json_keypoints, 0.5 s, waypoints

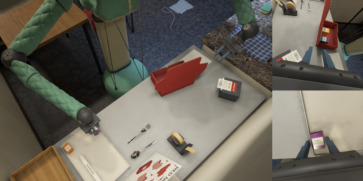R 701 -562 26, 0 0 -100, 28 -96 0, 53. L 805 278 237, -13 -69 -71, -99 16 2, 35. Base. Camera 1205 -505 1151, -45 23 -86, 54 84 -5
{"right": {"points": [700.8, -561.6, 145.6, 690.6, -527.1, 25.5, 710.7, -597.1, 25.8]}, "left": {"points": [820.2, 361.7, 321.6, 778.2, 282.6, 237.2, 832.1, 274.0, 236.1]}, "base": [0.0, 0.0, 0.000]}

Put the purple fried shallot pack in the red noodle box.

{"right": {"points": [701.0, -561.4, 145.7, 693.0, -535.1, 25.6, 708.5, -588.7, 25.8]}, "left": {"points": [820.6, 361.6, 321.1, 778.6, 282.4, 236.8, 832.4, 273.8, 235.7]}}
